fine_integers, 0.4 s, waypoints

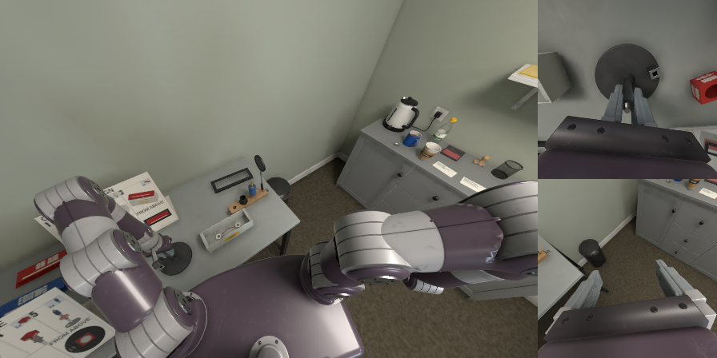R 143 -461 312, 67 -38 -64, -41 -91 10, 94. L 353 351 89, 1 0 -100, -8 100 0, 19. Base. Camera 13 -19 919, 59 -16 -79, -27 -96 0
14330,-46107,31239,25800,-4960,11580,9400,35304,35053,8914,-1258,31334,44,1945,0,0,0

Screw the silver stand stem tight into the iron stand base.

14353,-46095,31229,25796,-4961,11587,9400,35451,35065,8840,12450,28768,129,40,20,-14,-5
